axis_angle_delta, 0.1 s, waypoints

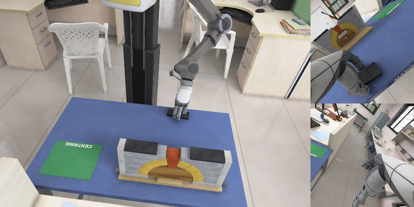R 488 -377 495, 0 0 -100, 100 0 0, 104, tips 9 -10 133, 25 112 135, 7 113 135, -11 113 131. L 320 418 15, 0 0 -100, -99 -16 0, 58, tips 12 -14 134, 25 -88 135, 7 -87 135, -11 -44 71. Base. Camera 1141 606 799, -70 -27 -66, -39 92 4

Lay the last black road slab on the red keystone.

right position: 0.0 0.0 0.0; rotation: -0.92 -0.39 -0.03 0.1
left position: -0.1 0.0 -0.3; rotation: -0.34 0.92 -0.19 0.4; gripper: 4.0; thumb: 0.2 -1.0 0.0; index: 0.0 1.1 0.0; middle: 0.0 1.0 0.0; ring: 0.0 0.0 0.0
base: 0.0 0.0 0.0
